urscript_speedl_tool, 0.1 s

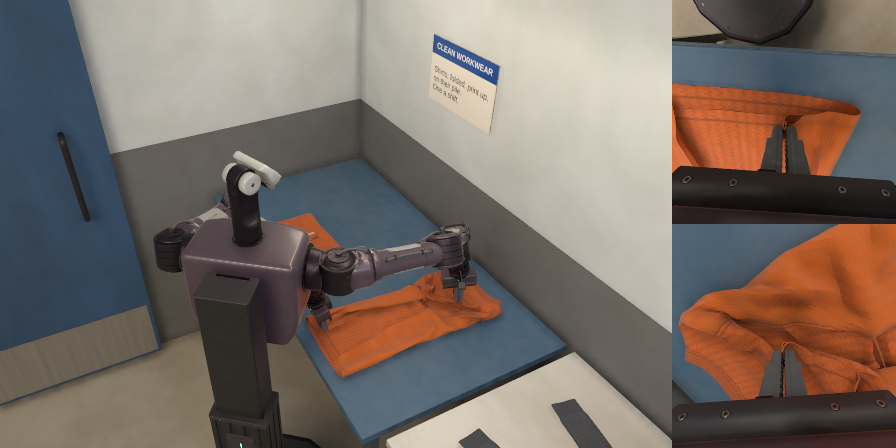R 402 1387 1485, 10 99 5, -99 11 -4, 3. L -58 1407 1374, 19 98 8, -42 0 91, 4. Base. Camera 2237, -1 58 81, 100 1 0

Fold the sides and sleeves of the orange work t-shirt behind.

speedl(in_tool([0.030, -0.011, 0.036, 0.00, 0.00, 0.00]), a=5) # right
rq_move(243) # right
speedl(in_tool([0.006, -0.009, 0.011, 0.00, 0.00, 0.00]), a=5) # left
rq_move(242) # left
set_base([0.000, 0.000, 0.00])
